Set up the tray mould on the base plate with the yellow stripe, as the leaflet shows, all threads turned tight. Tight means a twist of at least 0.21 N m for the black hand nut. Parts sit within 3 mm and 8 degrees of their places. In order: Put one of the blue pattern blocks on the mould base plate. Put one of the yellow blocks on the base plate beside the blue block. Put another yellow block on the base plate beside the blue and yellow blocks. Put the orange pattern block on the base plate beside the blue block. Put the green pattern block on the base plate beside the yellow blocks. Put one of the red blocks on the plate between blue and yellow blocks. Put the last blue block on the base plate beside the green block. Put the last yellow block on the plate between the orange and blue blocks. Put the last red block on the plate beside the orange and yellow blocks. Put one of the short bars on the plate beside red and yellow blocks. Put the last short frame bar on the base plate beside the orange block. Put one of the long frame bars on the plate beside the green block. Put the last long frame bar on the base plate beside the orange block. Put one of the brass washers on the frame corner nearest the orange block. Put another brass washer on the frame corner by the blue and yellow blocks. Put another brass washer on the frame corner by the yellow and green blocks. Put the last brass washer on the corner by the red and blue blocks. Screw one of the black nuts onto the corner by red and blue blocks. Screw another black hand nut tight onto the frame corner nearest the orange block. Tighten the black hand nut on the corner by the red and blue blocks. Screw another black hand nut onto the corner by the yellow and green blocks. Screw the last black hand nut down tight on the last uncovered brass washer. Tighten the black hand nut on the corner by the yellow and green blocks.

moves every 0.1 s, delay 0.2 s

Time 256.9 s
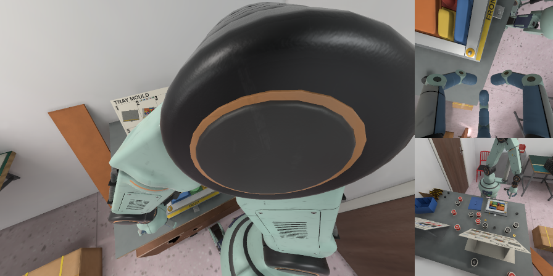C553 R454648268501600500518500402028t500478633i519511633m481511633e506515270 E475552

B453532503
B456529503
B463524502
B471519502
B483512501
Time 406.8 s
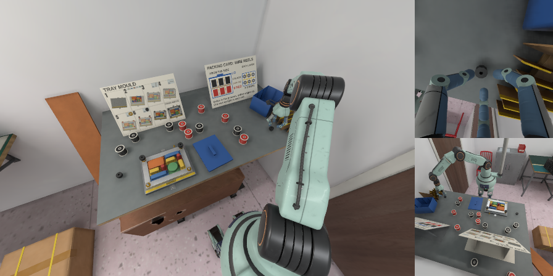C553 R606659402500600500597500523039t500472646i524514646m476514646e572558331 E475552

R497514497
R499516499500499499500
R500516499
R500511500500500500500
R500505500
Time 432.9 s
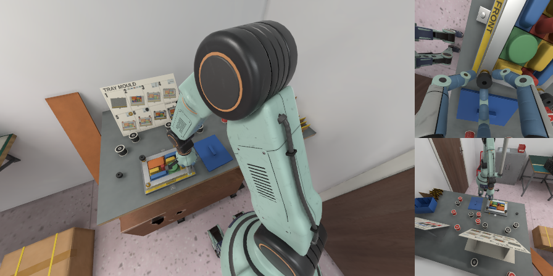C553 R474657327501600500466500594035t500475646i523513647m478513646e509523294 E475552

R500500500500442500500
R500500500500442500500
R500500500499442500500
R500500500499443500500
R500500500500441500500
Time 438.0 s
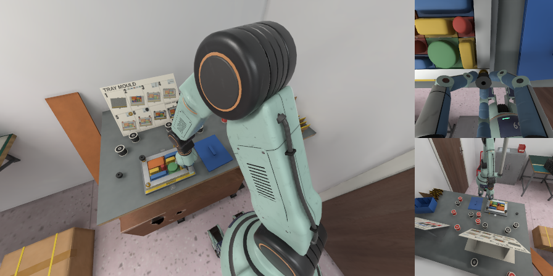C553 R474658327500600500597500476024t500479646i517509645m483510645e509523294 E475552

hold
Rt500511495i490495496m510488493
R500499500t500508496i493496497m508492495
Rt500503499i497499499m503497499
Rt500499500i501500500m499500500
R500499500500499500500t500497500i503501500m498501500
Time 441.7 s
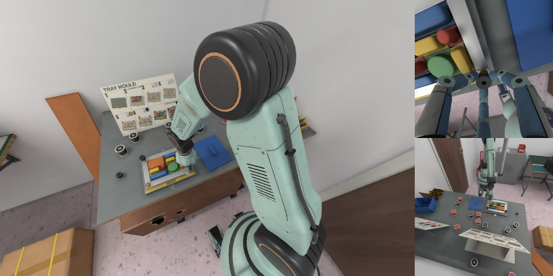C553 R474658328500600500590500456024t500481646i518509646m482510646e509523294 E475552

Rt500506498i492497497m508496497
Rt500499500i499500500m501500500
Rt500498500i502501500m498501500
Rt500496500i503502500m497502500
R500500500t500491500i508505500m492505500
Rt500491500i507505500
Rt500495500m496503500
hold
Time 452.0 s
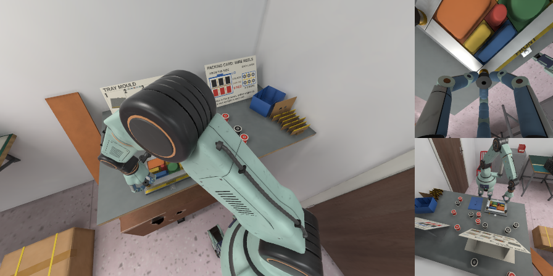C553 R426657307500600501562500421024t500480646i517510646m482510646e485534285 E475552

R500501500500523500500t500511495i488492494m514491493
R500501500500547500500i487492494
R500501500500556500500
R499501501500555500500i486493493
R499501501500556500500
R500501500500555500500
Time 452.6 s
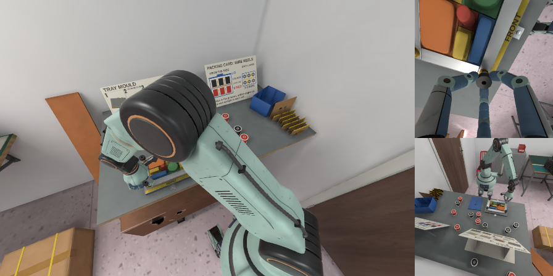C553 R426657307501600500511500401024t500480646i517509646m482511646e485534285 E475552

R500501501500556500500
R500501501500557499500
R499501501500556499500
R500501501500555500500
R500501501500555500500
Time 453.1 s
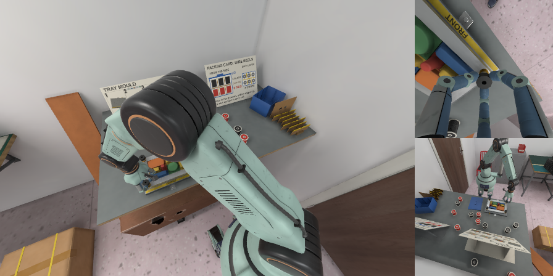C553 R426657307501600499418500442024t500481646i518510646m483511646e485535286 E475552

R500501501500555500500
R500501501500557500500
R500501501500555500500t500512495i485495493m513490493
R500501501500555499500
R500501501500556499500
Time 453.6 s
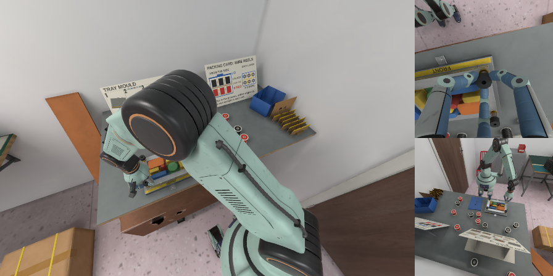C553 R426657307500600498409500542024t500480646i518509646m483511646e485534286 E475552

R500501501501556500500
R501501501501555500500
R501501501500555500500
R500501501500555500500
R500501500500557500500
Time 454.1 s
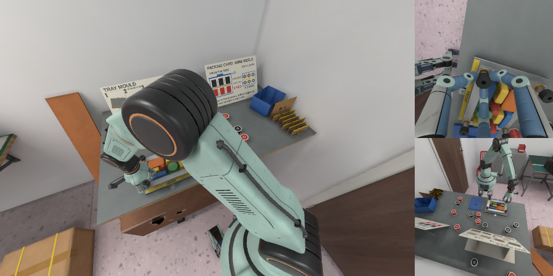C553 R426657307499600499492501600024t500480646i517509646m483510646e486534286 E475552

R501501500500556500500
R501501500500556500500
R500501500500556499500
R500501500500556499500
R500501500501551500500i486494494
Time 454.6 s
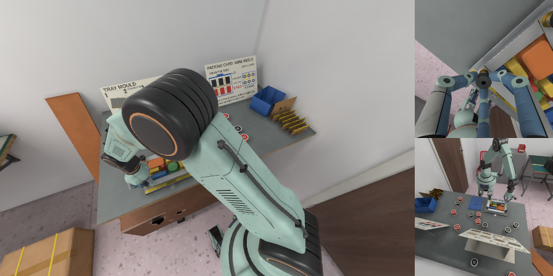C553 R426657307498600500583502556024t500480646i517510646m482510646e486534285 E475552

R500501500501533500500
R500501500500512500500
hold
hold
Rt500506497i493497497m507495496
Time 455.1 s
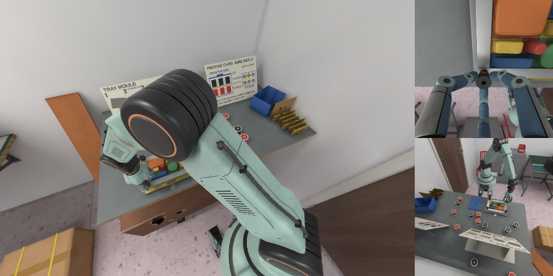C553 R426657307499600501599501488024t500480646i517510646m482510646e486534285 E475552

Rt500500499i500500501m501500500
Rt500498500i502501500m498501500
R500501500500494499500t500496500i503502500m497502500
R500501500500475499500i503502499
R500500500500454500500
R500499500500445500500t500499500i502501500
R500499500500442500500t500499500m499500500
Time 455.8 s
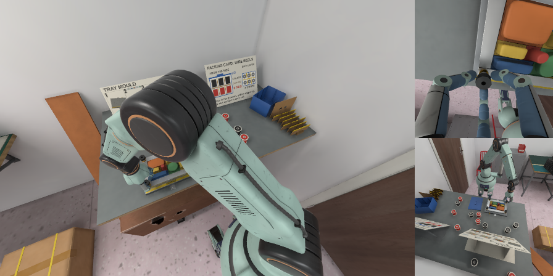C553 R426657307500600501599500513032t500476646i520512646m479512646e485534285 E475552

R500500500500441499500
R500500501500441499500
R500500500499442500500i501500501
R500500500499443500500
R500500500500442500500
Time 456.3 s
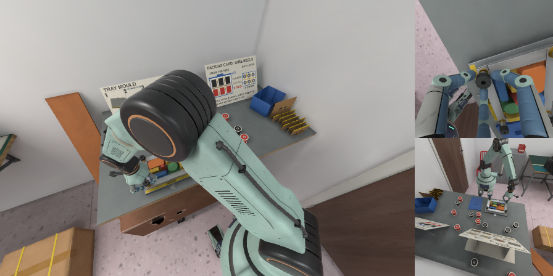C553 R426657307500600501534499594034t500475646i521512646m478512646e485534285 E475552

R500500500500442500500
R500500500499442499500
R500500501499443499500
R499500501499442500500
R500500500500442500500
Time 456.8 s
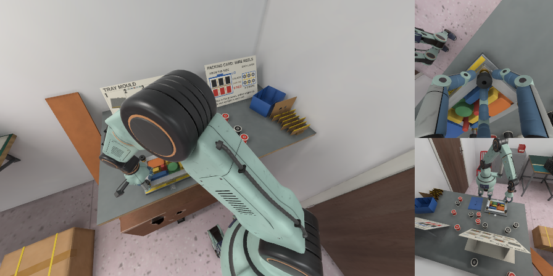C553 R426657307500600500431500573035t500475646i522513647m478512646e485534285 E475552

R500500500500442500500
R500500500499442500500
R500500500499442500500
R500500500500442500500
R500500499500441500500
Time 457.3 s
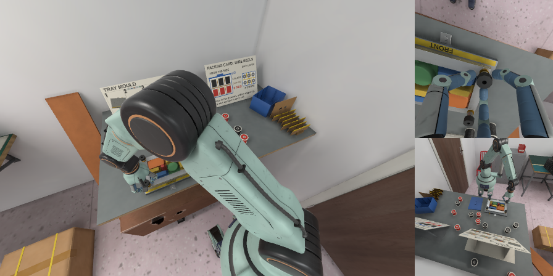C553 R426657308500600500404500473035t500475646i522513647m478512646e485534285 E475552

R500500499500442500500
R500500500499441500500
R500500500499442500500
R500500500500441500500
R500500500500441500500
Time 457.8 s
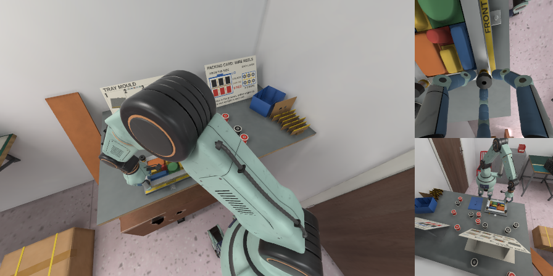C553 R426657307500600500481500402035t500475646i522513647m478512646e485534285 E475552

R500500500499443500500
R500500500499444500500
R500500500500457500500
R500500500500471500500
R501500500500486500500
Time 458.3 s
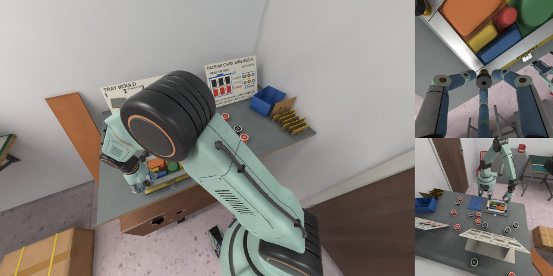C553 R426657307501600500576499435035t500475646i522513647m478512646e485535285 E475552

hold
R500500500500499501500
hold
hold
R499500500500501500500t500505501i494497500m504498501
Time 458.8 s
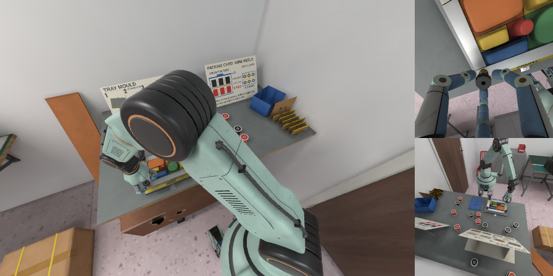C553 R426657307500600500587500451035t500475646i522513647m478512646e485534285 E475552

R499499500t500502500i498499499m501500500
R500499500500501500500t500505498i492496497m507496497
R500500500500505500500t500505500i495498500m505497500
R500500500500524500500t500499501i501501501m499501501
R500500500500544499500t500503499i496498498m504497498
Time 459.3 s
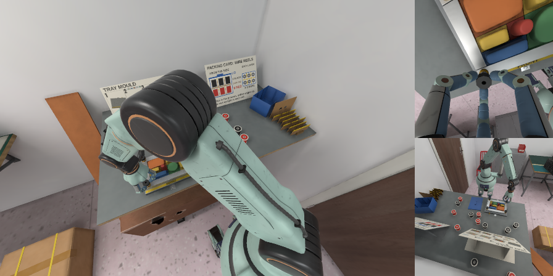C553 R426657307500600500586500449027t500479646i518510646m481511646e485534285 E475552

R500501500500555499500t500508496i489494494m510493494
R500501500500555500500t500511495i486492492m514491492
R500500500501555500500t500509496
R500499500501556500500i486494493m512492494
R500499500501556500500
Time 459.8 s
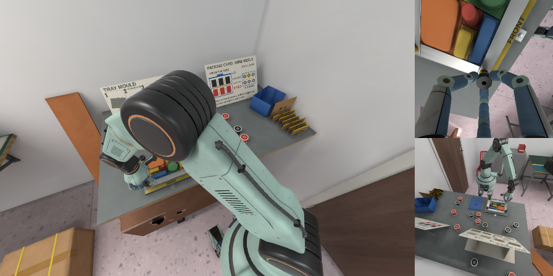C553 R426657307500600500518500402024t500481646i518509646m482511645e485534285 E475552

R500500500500556500500m512493494
R499500500500556500500i486495493
R499499500500556500500
R499499500500557500500
R500500500500555499500
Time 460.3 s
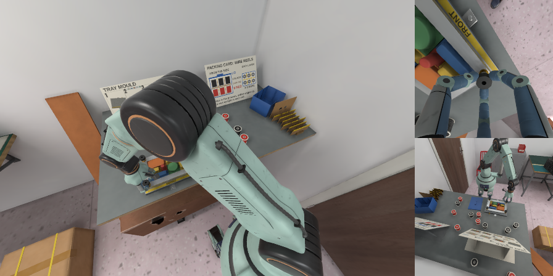C553 R426657307500600500423500436024t500481646i518509645m483511645e485534285 E475552

R500500500501556499500
R500500500501555500500
R500499501501556500500
R500499501500555500500
R500500501500556500500
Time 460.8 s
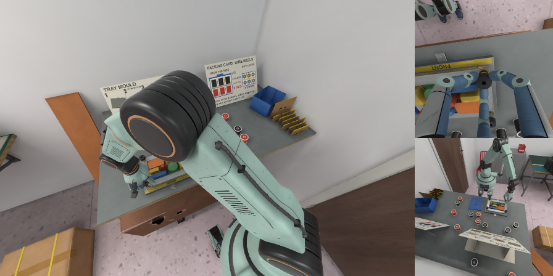C553 R426657307500600500406500535024t500481646i518509645m482511645e485534285 E475552

R500500501501557500500i485496494
R500499500501555500500
R500499500500556500500
R500500501500556500500
R500500501501555500500
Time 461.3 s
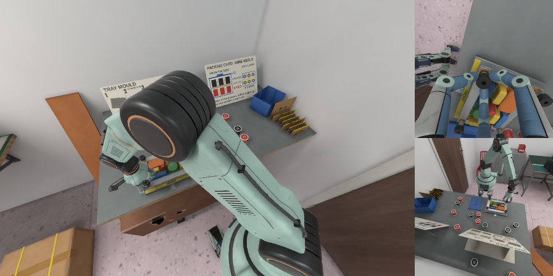C553 R426657307500600500485500599024t500480646i518509646m482510645e485534285 E475552

R501500500501555499500
R501500500500556499500
R500500500500556500500
R500500500501555500500
R501500500501555500500
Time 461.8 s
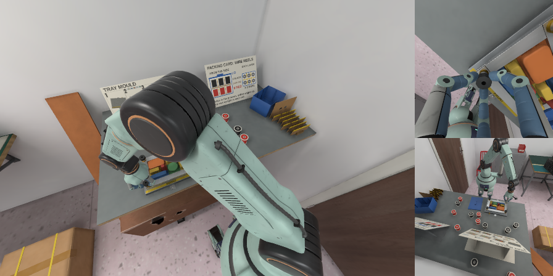C553 R426657307501600499579500562024t500480646i517509646m482510646e485535285 E475552

R500500500501552500500
R500500500500532499500t500509496m513495494
hold
R500500500500502500500
hold
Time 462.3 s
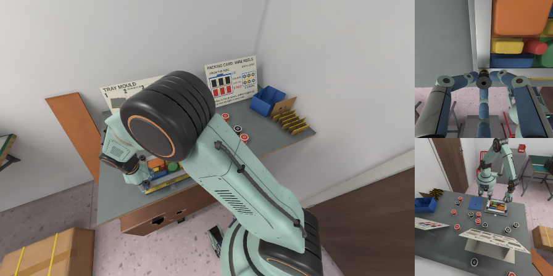C553 R426657307501600500599499486024t500481645i517509646m482511646e485535285 E475552

hold
R500499500500499500500t500506497i489497495m510495495
Rt500502499i496499499m504498499
R501500500500499500500t500499500i501500500m499501500
R501500500500495500500t500497500i503501500m498502500
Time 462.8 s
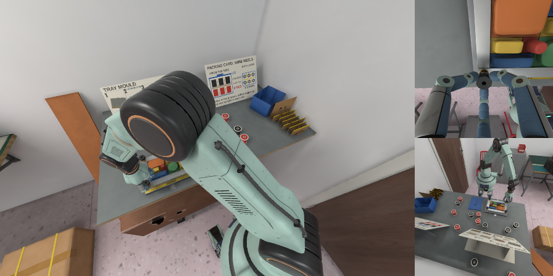C553 R426657307500600500599500486024t500481645i517510646m482511646e485535285 E475552

R500500500500476500500
R500500499500455500500m499501500
R500500499499444500500t500499500i501501500
R500500500499443500500i501501500
R500500501499441501500
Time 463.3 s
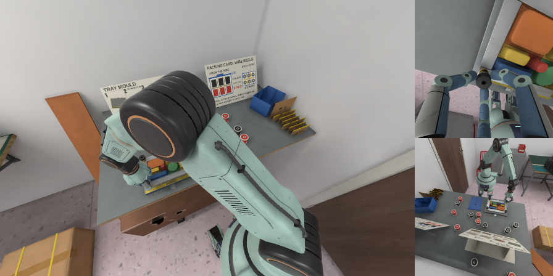C553 R426657307501600500595499532030t500477646i520511646m480513646e485534285 E475552

R500500500500441501500t500499500i501501500m499500500
R500499500500441500500t500498501
R500499500500442500500i501501501m499500501
R500500500499443500500m499500501
R500500500499441500500t500499500
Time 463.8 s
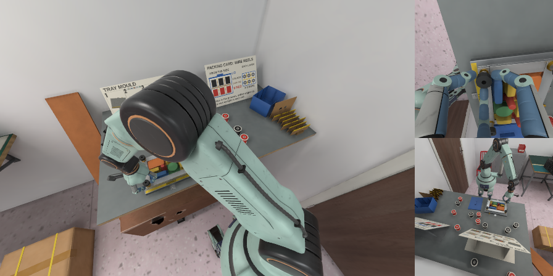C553 R426657307500600500515500599033t500475646i522512646m479513646e485534285 E475552

R500500500500442500500
R500500500500443500500
R500500500499441500500
R500500500499442500500
R500500500500442500500
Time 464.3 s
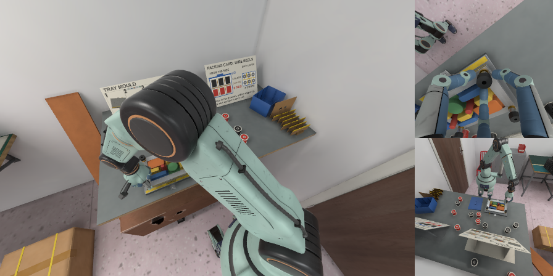C553 R426657307500600500425500566035t500474646i522513647m478513647e485534285 E475552

R500500500500442500500
R500500500500441500500
R500500500500442500500
R500500500499442500500
R500500500499442500500
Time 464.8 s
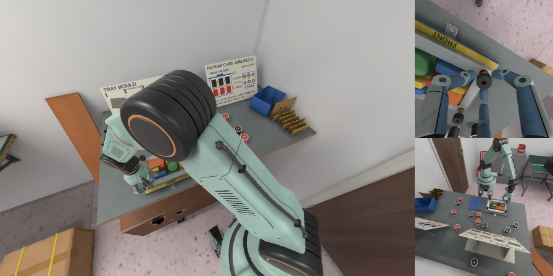C553 R426657307500600500412500453035t500474646i522513647m478513647e485534285 E475552

R500500500500442500500
R500500499500441500500
R500500499500441500500
R500500500500442500500
R500500500500442500500
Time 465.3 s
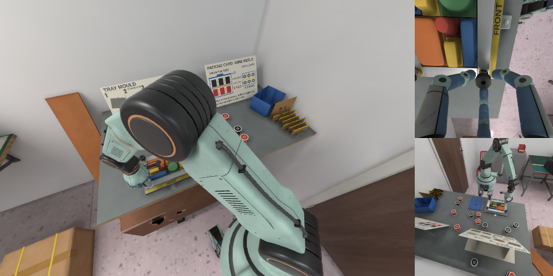C553 R426657307500600500502500400035t500474646i522513647m478513647e485534285 E475552

R500500500500445500500
R500500500499456500500
R500499500499472500500
R500500501500486501500
hold
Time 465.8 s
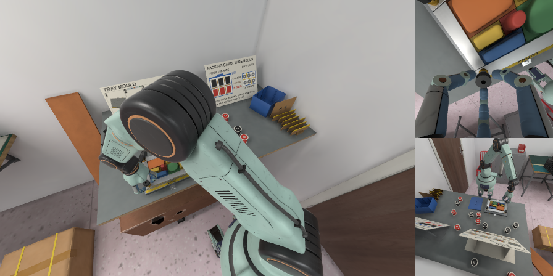C553 R426657307500600500583500444035t500474646i522513647m478513647e485534285 E475552

R500500500500499500500
hold
hold
R500500500500501500500t500505500i494497500m506497500
Rt500503500i498499499m502499499
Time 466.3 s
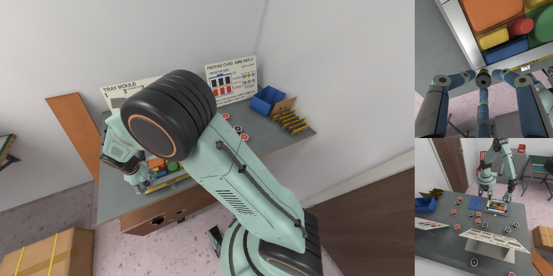C553 R426657307500600500587500451035t500474646i522513647m478513647e485534285 E475552

R500500500500501500500t500505498i493496497m507496497
R500500500500505500500t500499500i495498500m505497500
R500500500500524500500t500499500i501501500m499500500
R500500500500544500500t500504499i496498498m504497498
R499501500501553500500t500509496i490494494m510493494
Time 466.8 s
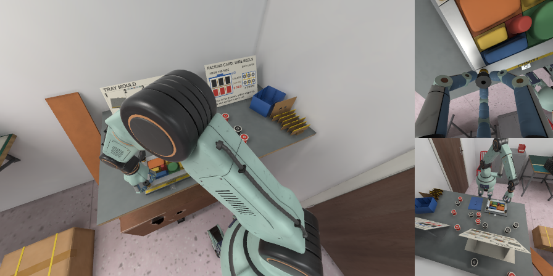C553 R426657307500600500582500443027t500477646i518510647m482511647e485534285 E475552

R499501500501555499500t500512496i486492493m514492493
R500500500500557500500
R500500500500556500500t500510496m511492494
R501500500500555500500
R500500500500556500500
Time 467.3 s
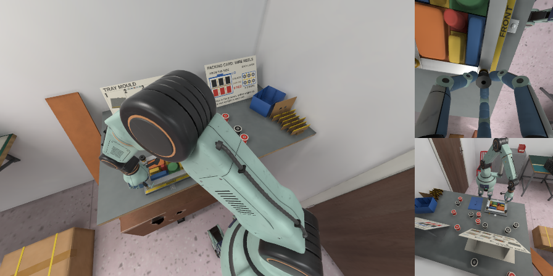C553 R426657307500600500496500400024t500479646i517510645m484511645e485534285 E475552

R500500500500556500500
R501500500500555500500
R501500500500556500500
R501500500500554499500
R501500500500556499500
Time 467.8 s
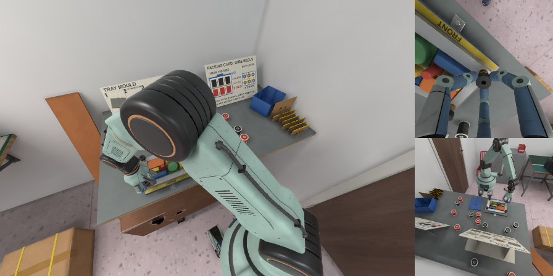C553 R426657307500600500411500454024t500479646i517510645m484511645e485534285 E475552

R501500500500556500500
R501500500501556500500
R501500499501555500500
R500500499500555500500
R500500500500555500500
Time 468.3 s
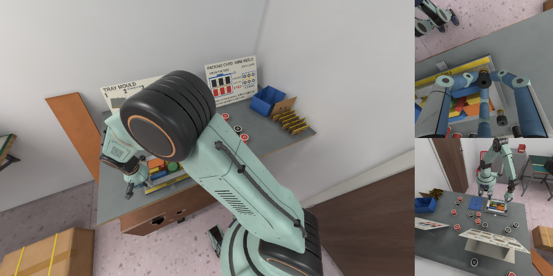C553 R426657307500600500416500555024t500480646i517510645m484511645e485534285 E475552

R500500500500555500500
R500500499500555500500
R500500499501556500500
R500500499501556500500
R500500499500555500500
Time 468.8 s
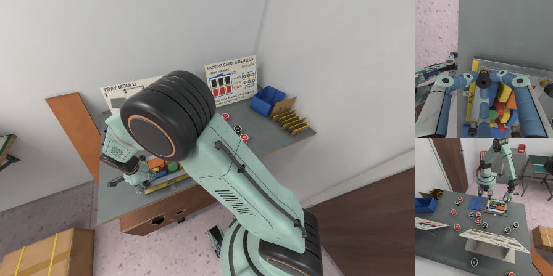C553 R426657307500600500506500600024t500480646i517510645m484511645e485535285 E475552

R500500500500555500500
R500500500501555500500
R500500499501556500500
R500500500500556500500
R500500500500553500500
